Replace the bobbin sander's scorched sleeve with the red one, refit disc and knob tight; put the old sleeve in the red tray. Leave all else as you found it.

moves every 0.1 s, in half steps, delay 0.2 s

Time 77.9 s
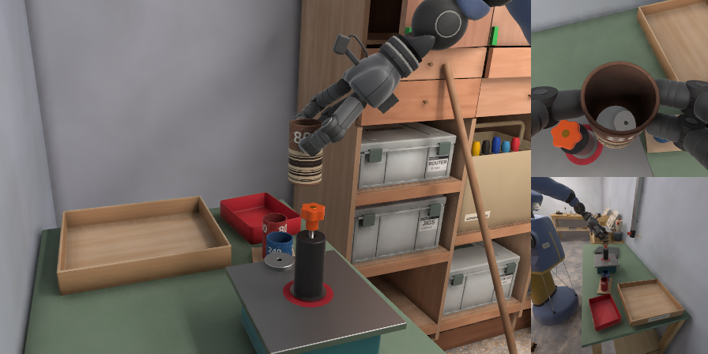C519 R514550435428569502504500600045t500465661i515532659m485532660e616458527

R483512601502528501500e505516530
R482516603502528501500e502518528
R481518600502526501500e499520529
R484520599502526501500e502516523
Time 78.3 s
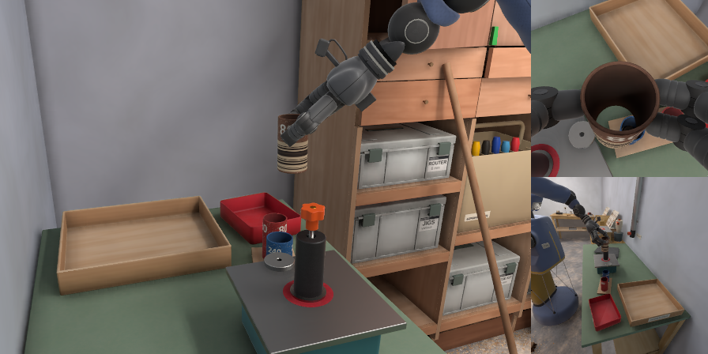C519 R510553457430569516522500597045t500465661i515532659m485532660e618461534

R484526599502526501500e504508513
R484528599502526501500e500510513
R484530595502526501500e489520517
R484536595502526501500e483526521
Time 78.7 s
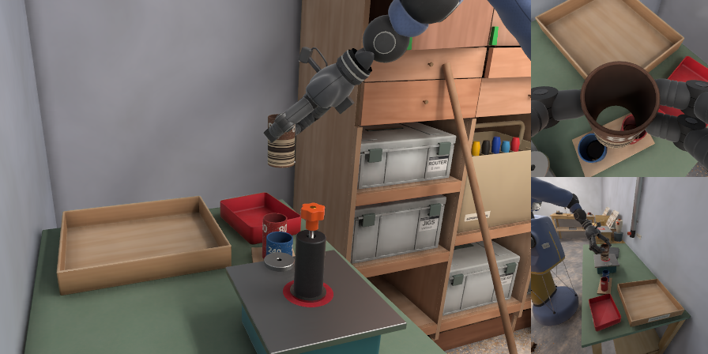C519 R506558479434570529540500592045t500465661i515532659m485532660e619464539

R482540594502526501500e480528522
R485542593502526501500e479530521
R486544591502524501500e477532520
R484546590502524501500e475534519
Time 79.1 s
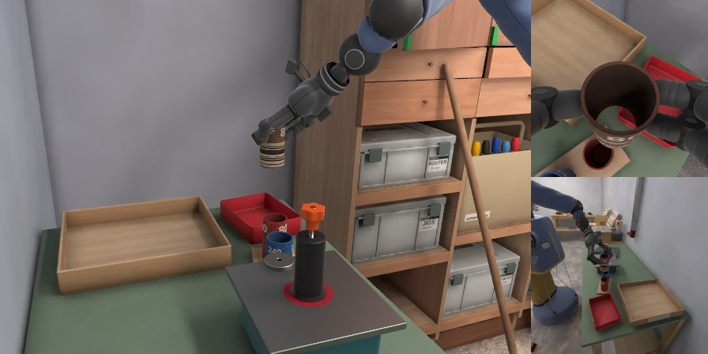C519 R502566500440569540556500583045t500465661i515532659m485532660e617469543

R484548590502524501500e473536518
R486554587502524501500e471538519
R488566574502520501500e467542517
R490578560502514501500e462546517
